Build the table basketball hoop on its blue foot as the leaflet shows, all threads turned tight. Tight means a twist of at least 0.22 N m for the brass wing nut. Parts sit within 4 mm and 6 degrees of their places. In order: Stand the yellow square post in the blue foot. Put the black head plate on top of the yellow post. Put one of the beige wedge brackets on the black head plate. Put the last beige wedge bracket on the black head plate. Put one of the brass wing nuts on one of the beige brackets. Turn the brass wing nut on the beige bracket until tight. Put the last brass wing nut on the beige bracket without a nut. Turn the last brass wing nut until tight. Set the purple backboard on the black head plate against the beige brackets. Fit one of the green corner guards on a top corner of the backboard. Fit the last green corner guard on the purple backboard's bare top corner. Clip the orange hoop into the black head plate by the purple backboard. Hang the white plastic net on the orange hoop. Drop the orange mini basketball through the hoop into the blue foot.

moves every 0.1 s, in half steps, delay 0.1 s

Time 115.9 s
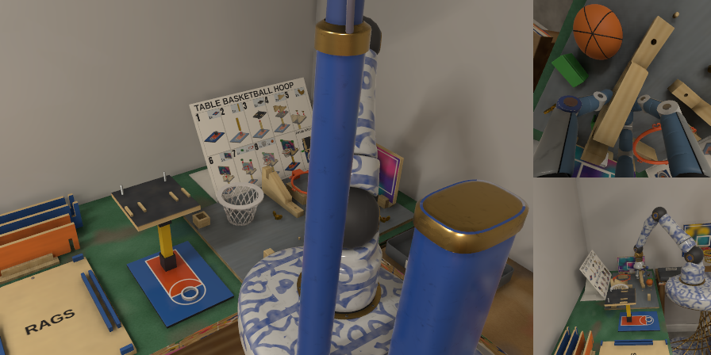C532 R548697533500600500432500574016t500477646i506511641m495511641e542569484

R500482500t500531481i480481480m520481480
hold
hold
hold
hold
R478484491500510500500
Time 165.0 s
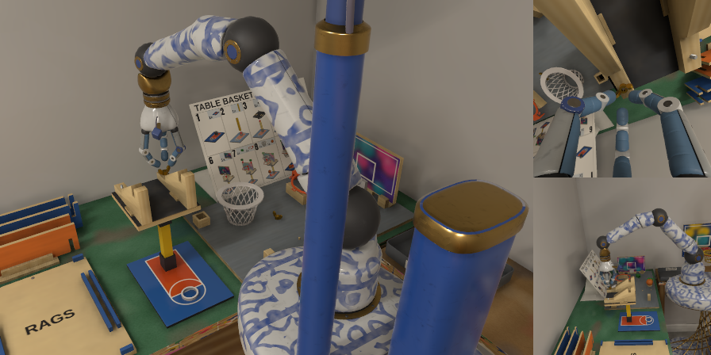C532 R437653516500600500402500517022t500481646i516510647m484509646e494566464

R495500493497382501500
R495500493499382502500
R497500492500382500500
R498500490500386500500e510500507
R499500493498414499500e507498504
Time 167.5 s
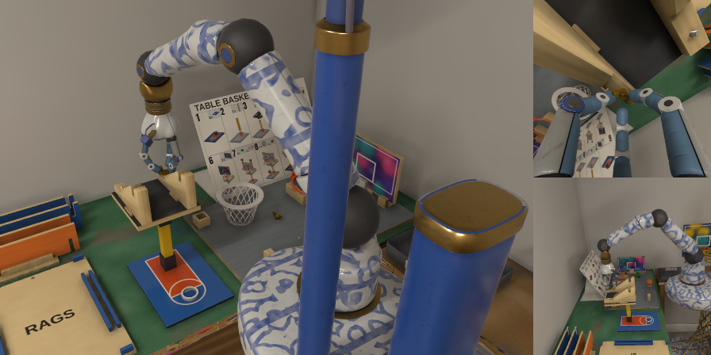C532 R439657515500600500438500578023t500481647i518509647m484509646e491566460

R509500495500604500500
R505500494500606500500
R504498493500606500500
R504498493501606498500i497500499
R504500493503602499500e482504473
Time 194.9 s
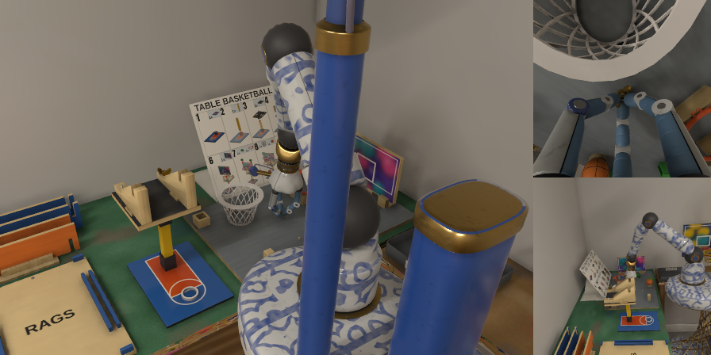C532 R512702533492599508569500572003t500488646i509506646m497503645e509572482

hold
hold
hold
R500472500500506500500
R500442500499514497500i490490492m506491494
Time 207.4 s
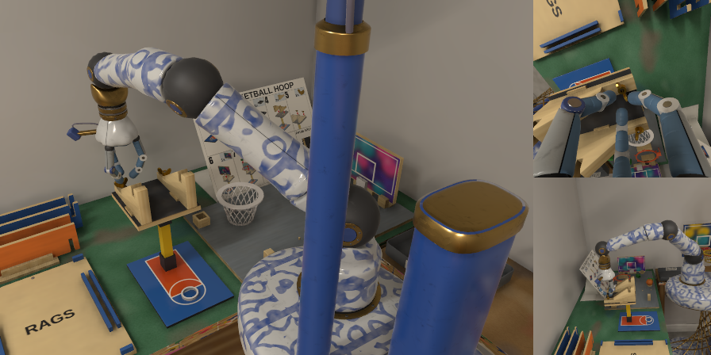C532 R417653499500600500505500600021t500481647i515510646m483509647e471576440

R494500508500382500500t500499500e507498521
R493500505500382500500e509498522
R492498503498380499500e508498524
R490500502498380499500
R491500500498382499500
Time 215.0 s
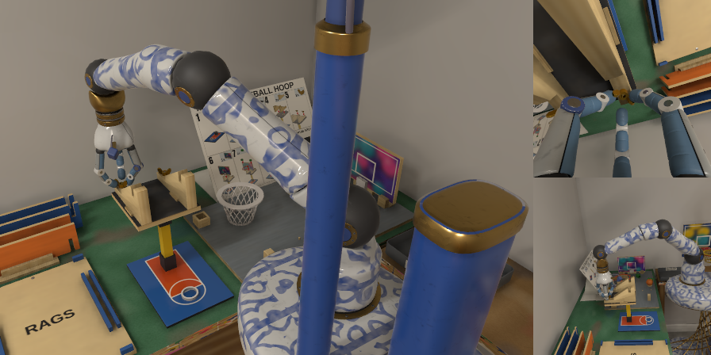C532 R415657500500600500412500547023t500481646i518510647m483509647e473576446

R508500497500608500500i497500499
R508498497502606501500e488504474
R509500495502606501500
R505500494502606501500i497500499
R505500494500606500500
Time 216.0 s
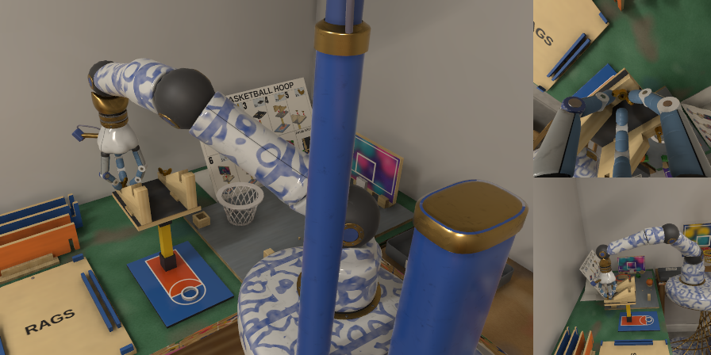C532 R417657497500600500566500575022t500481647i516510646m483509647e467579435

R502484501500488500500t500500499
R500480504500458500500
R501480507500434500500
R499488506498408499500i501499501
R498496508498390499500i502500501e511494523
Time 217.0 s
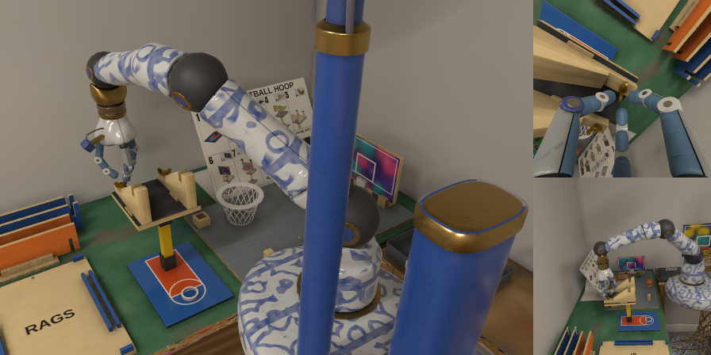C532 R416653500499600500426500567022t500481646i516510646m483509647e473575444

R491500500498380499500
R491500496500382500500
R492500494500382500500e507496512
R492498494498382499500e505500512
R495500493498380499500e508498515
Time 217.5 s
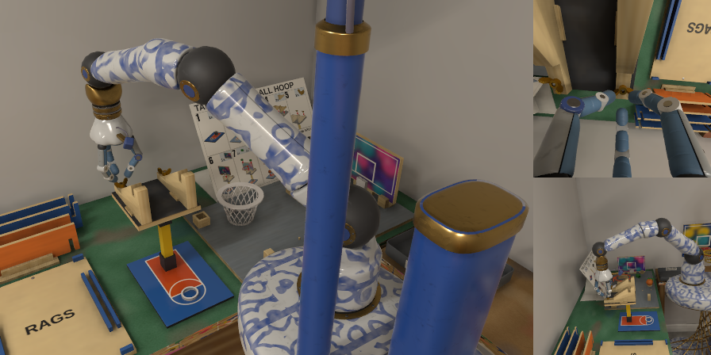C532 R413653499500600500407500464022t500481646i516510646m483509647e475575449

R497500492498380499500e512494512
R500498491500386500500
R499500493499416502500
R500500496498448499500
R501500498498476499500
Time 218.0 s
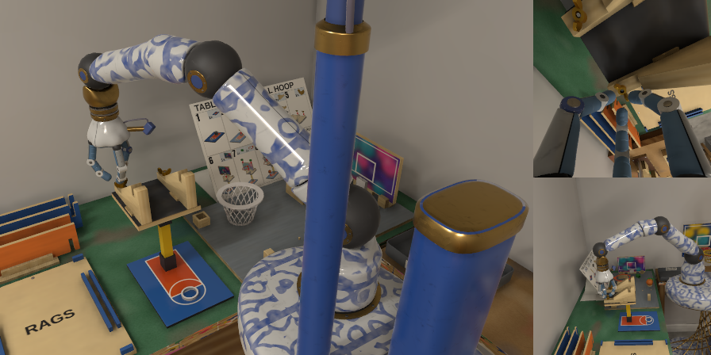C532 R413653497500600500467500405022t500481646i516510646m483509647e478573452

R500500500500492500500
hold
hold
R500508500500506500500
R500516500500512500500
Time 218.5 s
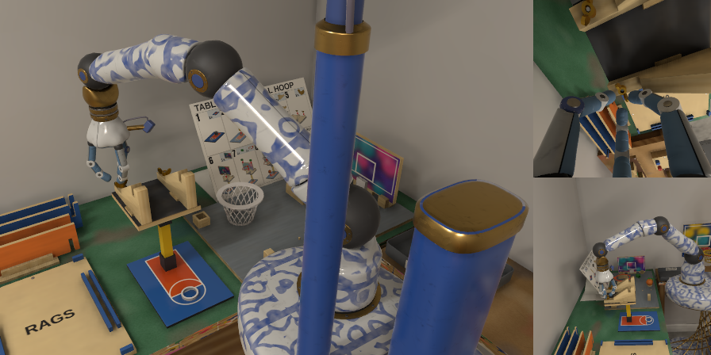C532 R413654497500600500469500405022t500481646i516510646m483509647e478573452

R499518502502528501500
R500516504502550501500
R502510505500576500500
R501504507500596500500
R504500506502604501500e487506482
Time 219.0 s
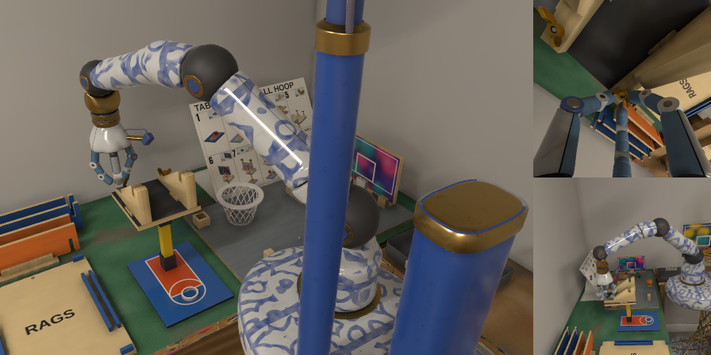C532 R413657498500600500424500435022t500481646i517510647m483509647e476575451

R505500507502606501500
R506498505502606501500
R506500505500608500500
R510500503500608500500
R509500500502606501500t500500501e489504477
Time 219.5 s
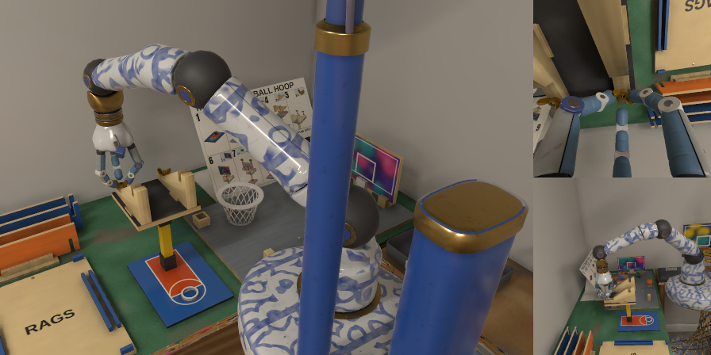C532 R415657500500600500404500528023t500481646i518510647m483509647e473576447

R509498500502606501500e488504474
R508500497502606501500
R508500497500608500500i498499499
R509500495500606500500
R507500495500606500500i497499499
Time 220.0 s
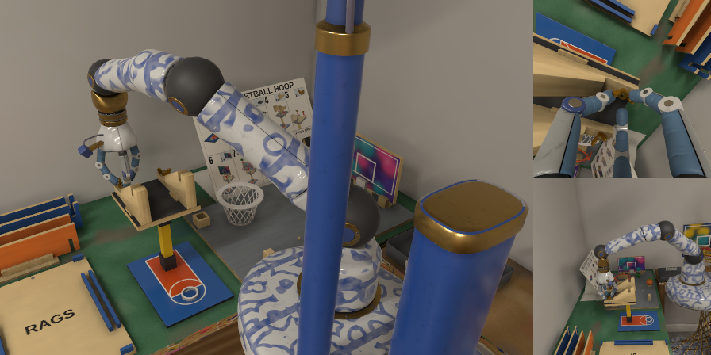C532 R417657499500600500471500596023t500481647i518509647m483509647e471577441

R505498494502606501500t500500499
R504500493503608499500i496500499e485512472
R502500492501604498500e484516474
R499500493500582500500t500501500i496500499e487512480
R500498496502556501500
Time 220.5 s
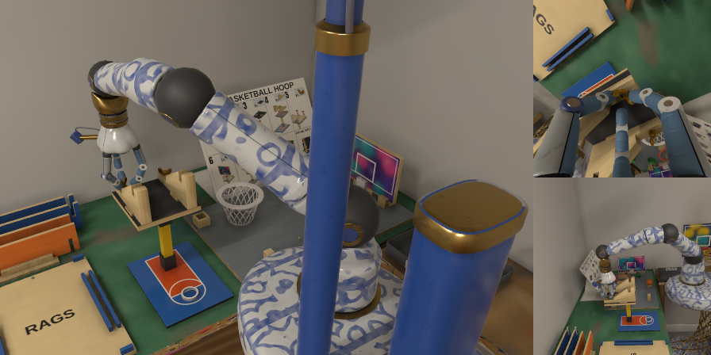C532 R417657497500600500559500581023t500481646i517510647m483509647e467580435

R501490498500522500500
R502482501500488500500
R502480505500458500500i497499499
R502480505500432500500
R499488506498408499500i501500500
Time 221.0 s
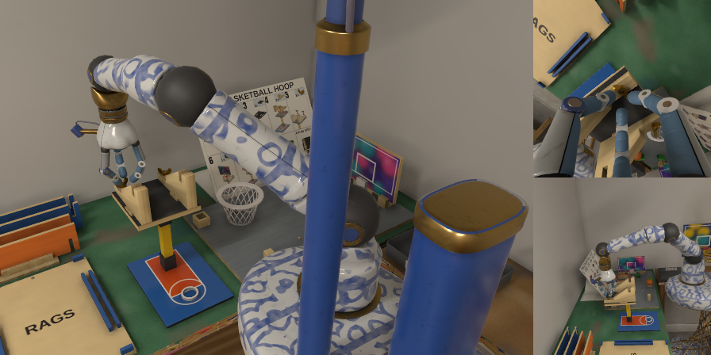C532 R417653498500600500544500590021t500481647i514509646m483509647e469577436

R497496510498390499500
R496500509498384499500e509496522
R495500506500380500500e508496520
R491500505500382500500e509496522
R491498505497382501500i501500500e510496525
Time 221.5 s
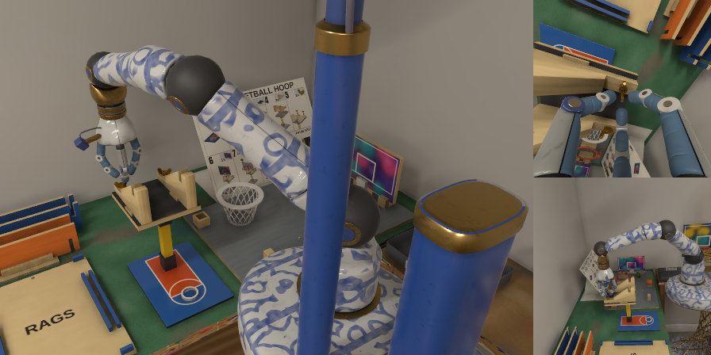C532 R416653500500600501443500582022t500481647i516509646m483509647e472576442

R492500503498380499500e509498522
R491500500498380499500
R490500497498382499500
R493500496498382499500
R495500493499380502500
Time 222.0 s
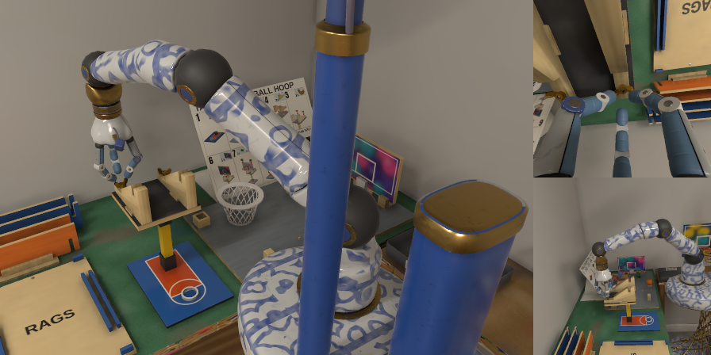C532 R414653500501600500401501485022t500481647i517509646m483509647e475575449

R495498491499382502500e509492509
R495498491500380500500
R497500492498386499500
R499500493498416499500
R502500496500448500500
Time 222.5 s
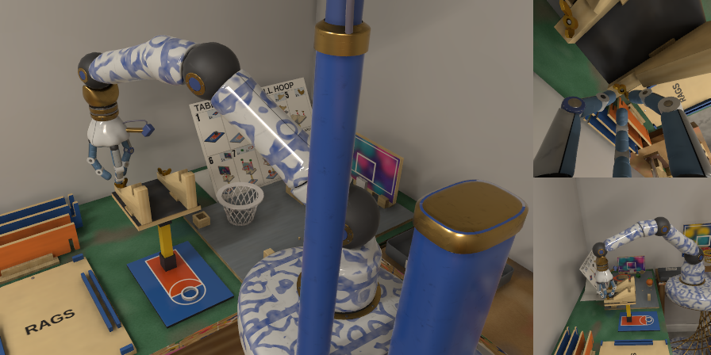C532 R413653497500600500460500408022t500481647i517509646m483509647e478573452

R501500498500476500500
R500500500500494500500
R500500500
hold
hold
R502508501500504500500
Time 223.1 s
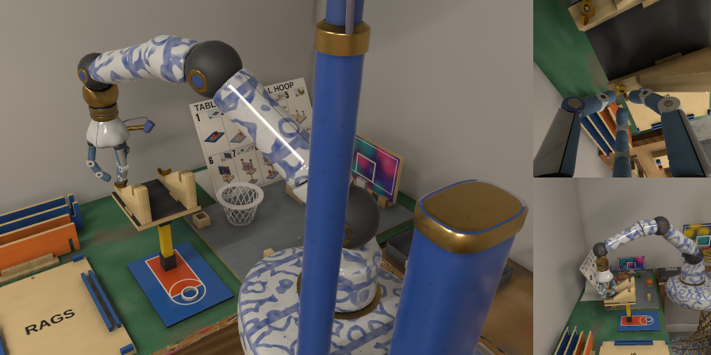C532 R413653497500600500470500405022t500481647i517509646m483509647e478573452

R502518501500510500500
R501520503500526500500
R500516504500548500500
R500508504500574500500
R502502505502594501500
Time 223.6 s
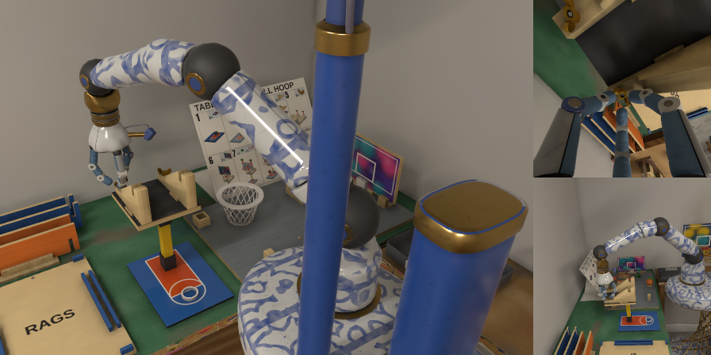C532 R413657498500600500445500416022t500481647i517509646m483509647e476575451

R504500506502604501500e485506481
R505500507500608500500t500499500i499500500
R506500505500608500500
R508500506502606501500
R509500504502606501500i498500500
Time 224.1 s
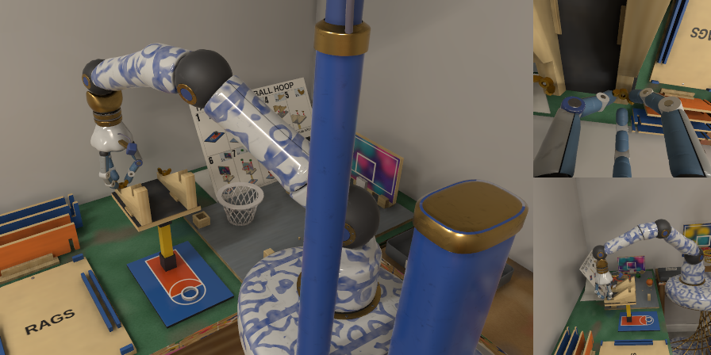C532 R414657500500600500400500498023t500481646i518510647m483509647e473576447

R508500502500606500500
R509500500500608500500e486506478
R510500498501608498500i497499499e486508473
R509498495503606499500e488506474
R507500495502606501500i496499499
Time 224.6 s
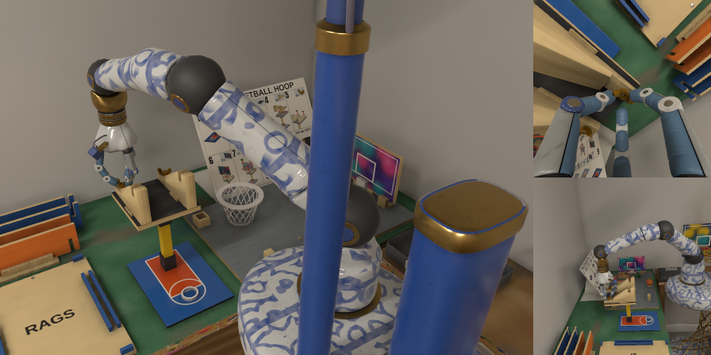C532 R416657500500600500444500583023t500481647i518510647m483509647e471577442

R505500494502606501500
R505500494500606500500
R504500493500606500500
R502500492502604501500i496499498e486512475
R502500492502584501500e486512478
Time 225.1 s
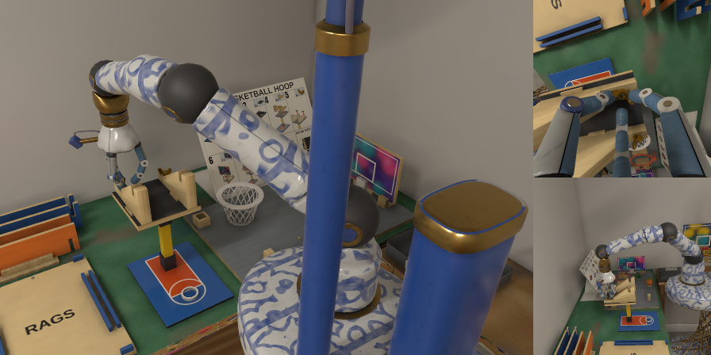C532 R417657498500600500539500592023t500481647i517509647m483509647e468579436

R501498494500558500500
R501490498500522500500
R501482503500488500500i497500499
R500480504500456500500
R502482505500432500500
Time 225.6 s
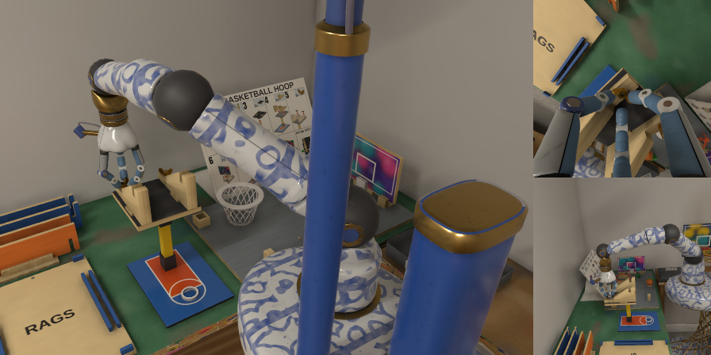C532 R417655497500600500560500580022t500480647i515509646m483509647e468578435

R499488506498410499500i501500500
R498496508498392499500i502500501e509492522
R496500509498382499500i503500501e507496521
R494500508500382500500
R493500505500382500500
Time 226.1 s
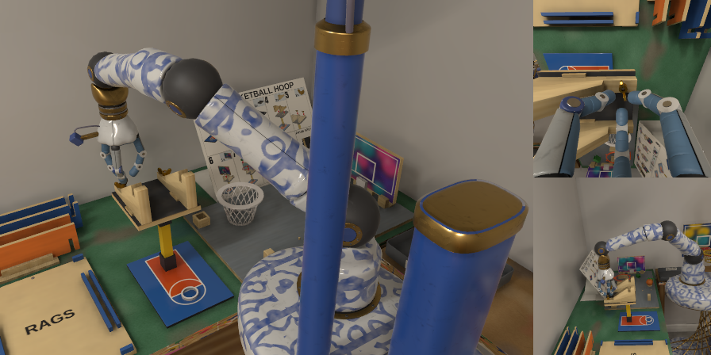C532 R417653499500600500472500596022t500480647i516509646m483509647e471576441

R491498505498380499500
R490498502498380499500
R491500500498380499500e507498517
R491500496497382501500e506498514
R492500494498382499500
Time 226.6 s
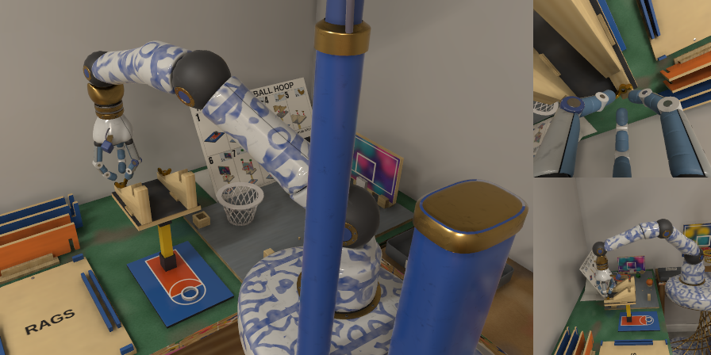C532 R414653500500600500402500517022t500480647i516509646m483509647e474575447

R494500495500382500500
R495500493499380502500
R497500492498380499500
R497500492498386499500
R499498493500416500500e506496505
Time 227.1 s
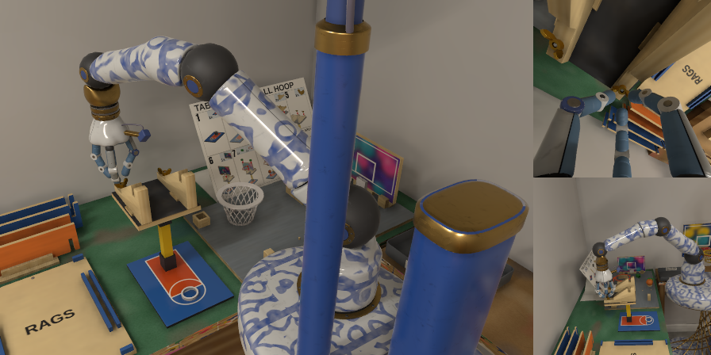C532 R413653498500600500440500420022t500480647i516509646m483509647e477573452

R500498496500448500500
R500500496500476500500
hold
R502500501500500500500
hold
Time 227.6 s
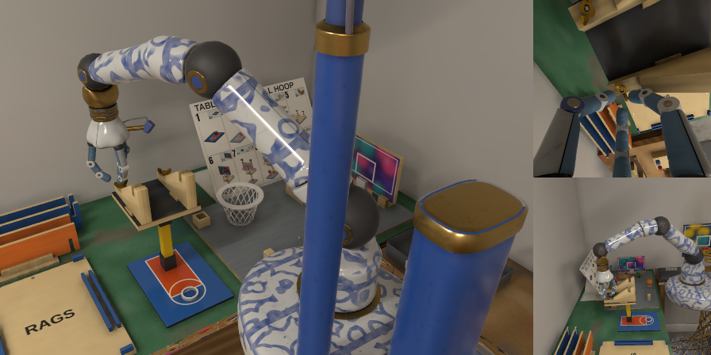C532 R413653497500600500471500404022t500480647i516509646m483509647e478573451

hold
R500508500500504500500
R501518503500512500500
R500520504499530502500
R500516504499550502500
R502508505500574500500
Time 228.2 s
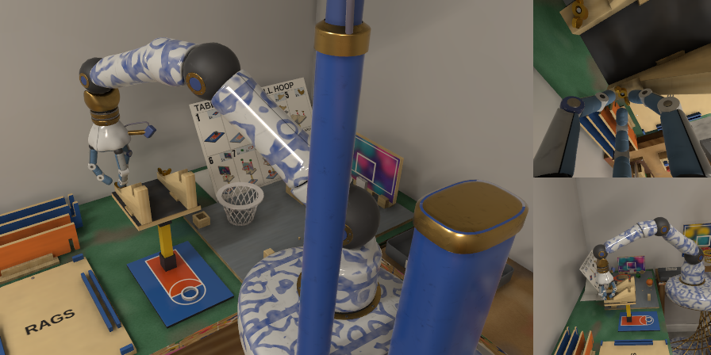C532 R413656498500600500456500410022t500480647i516509646m483509647e477574452

R501502507501594498500
R503500508500604500500e485508481
R505500507502608501500
R506500505502608501500
R509500504502606501500t500501500i498500500
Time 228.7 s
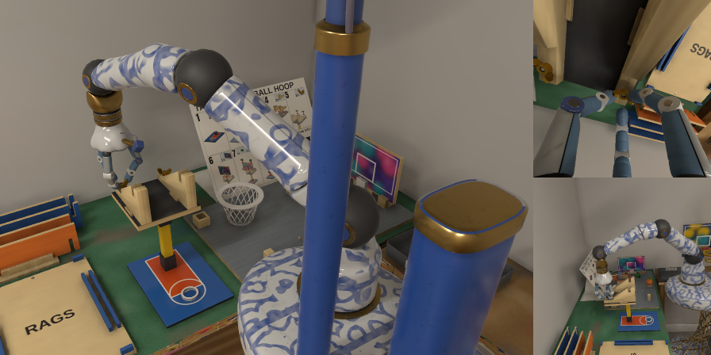C532 R414657500500600500402500479023t500481647i518509647m483509647e473576448

R510500503500606500500
R508498502500606500500i497500499
R508500502501606498500i496500499
R509500500503606499500e487506476
R508498497502608501500i496500498e486506473
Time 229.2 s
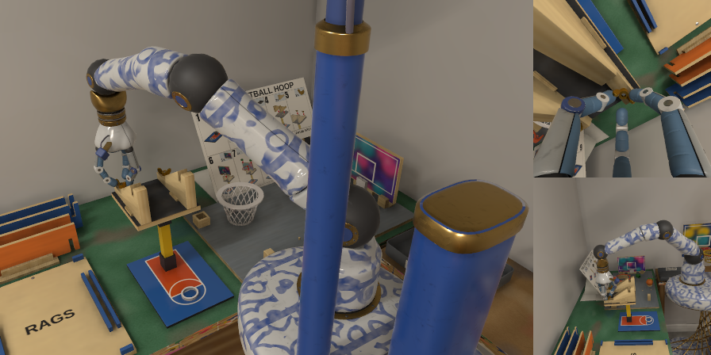C532 R416657500500600500429500570023t500481647i518509647m483509647e471577443

R507498495502608501500i496500498
R507500495500606500500i496501498
R505500494500606500500
R504500493502606501500t500499500
R503500490502602501500i497500499e486512473
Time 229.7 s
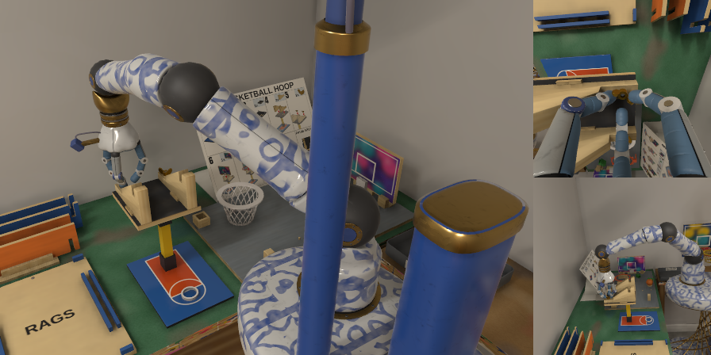C532 R417657499500600500520500598022t500481647i516510646m483509647e468578437

R502500492500582500500
R500498496501558498500i497500500
R500490500501522498500
R502482501500488500500
R503480504499458502500
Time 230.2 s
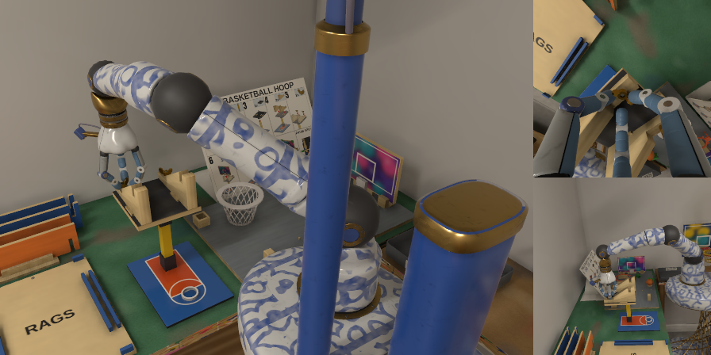C532 R417656497500600500565500576022t500481647i516510647m483509647e467580434

R502482505500434500500
R498488508500408500500i501500500
R496496509498390499500i502500500e509492522
R496500509498382499500e509496522
R495500506498382499500e511496523
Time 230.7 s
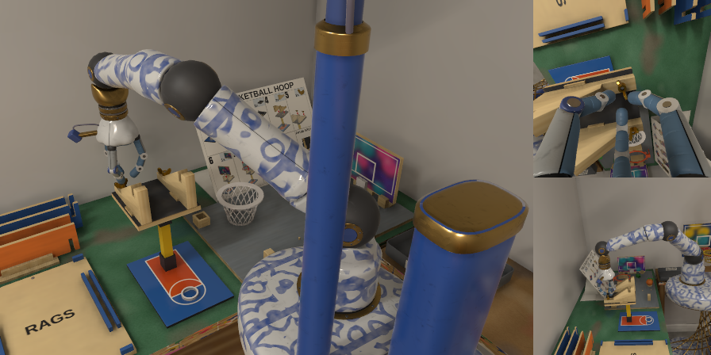C532 R417653499500600500493500600022t500481647i515510646m483509647e470577439

R493498505498382499500i501500500e511494523
R491500505498382499500e511494523
R490500502499380502500e509496522
R491500500497380501500
R492498498498382499500
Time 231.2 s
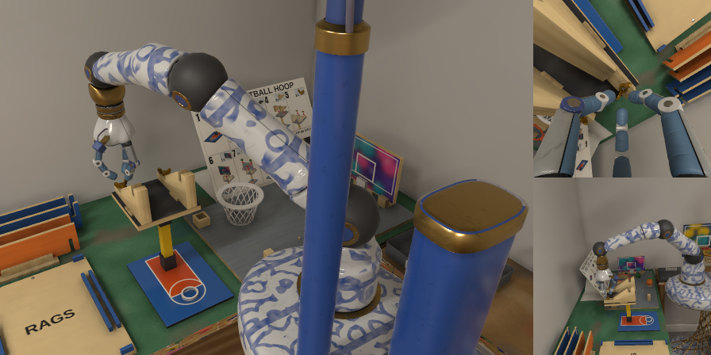C532 R415653500500600500408500538022t500481647i516510646m483509647e473576446

R491500496500382500500
R493500492500382500500
R495498491498380499500
R497500492498380499500e510494512
R497500492497386501500
